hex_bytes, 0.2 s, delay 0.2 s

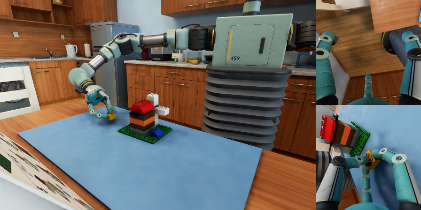R -195 249 662, 66 53 -53, -42 85 33, 17, tips 0 -8 140, 20 4 145, -21 4 145. L 526 40 289, 0 100 0, -94 0 34, 142, tips 0 82 147, 71 -41 147, -71 -41 147. Base. Camera 1050, 0 31 95, 100 0 0

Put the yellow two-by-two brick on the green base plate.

7C573F9A68407A37D7FBA800800800800800800800800800800800800800800800000800800800800800800800800800800800800
